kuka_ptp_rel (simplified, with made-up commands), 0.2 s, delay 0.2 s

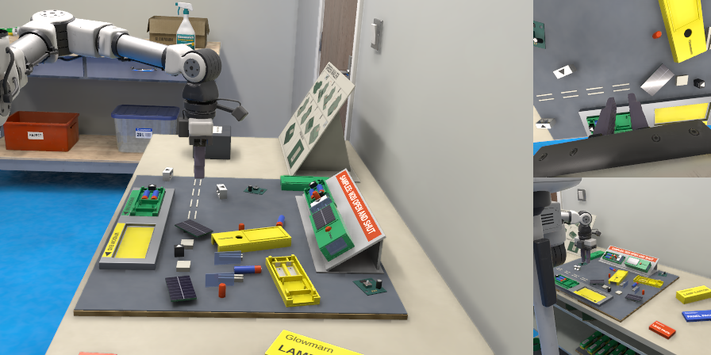R joints -89 101 91 120 81 84 -35, 606 207 940, -1 0 -100, 9 -100 0, 21. Torso joints 649. Base. Camera 671 -965 1346, 6 94 -33, 100 -5 5

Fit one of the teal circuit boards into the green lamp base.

PTP_REL {A1 9.35, A2 0.02, A3 1.03, A4 -6.12, A5 -0.41, A6 0.26, A7 -4.85}
